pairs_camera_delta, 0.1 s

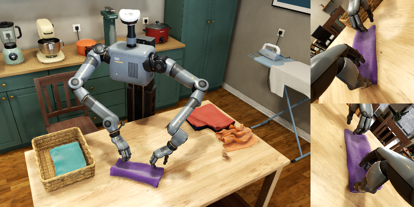R -191 317 1571, -3 87 49, 67 38 -64, 48, tips 16 14 124, 26 79 125, 6 80 124, -15 79 121. L 24 354 1528, -6 87 49, 97 -7 24, 49, tips 17 -14 124, 26 -79 125, 6 -80 124, -16 -80 121. Base. Camera 1915, 3 -85 -53

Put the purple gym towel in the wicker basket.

R: position x=+1 y=+2 z=+1 rotation rx=-1.2 ry=+6.8 rz=+4.1 grip=+1 thumb thumb_x=+0 thumb_y=+0 thumb_z=+0 index index_x=+0 index_y=-1 index_z=+0 middle middle_x=+0 middle_y=-1 middle_z=+0 ring ring_x=+0 ring_y=-1 ring_z=+0 | L: position x=+0 y=+2 z=+0 rotation rx=-0.1 ry=-7.3 rz=-3.4 grip=+1 thumb thumb_x=+0 thumb_y=+0 thumb_z=+0 index index_x=+0 index_y=+0 index_z=+0 middle middle_x=+0 middle_y=+0 middle_z=+0 ring ring_x=+0 ring_y=+0 ring_z=+0
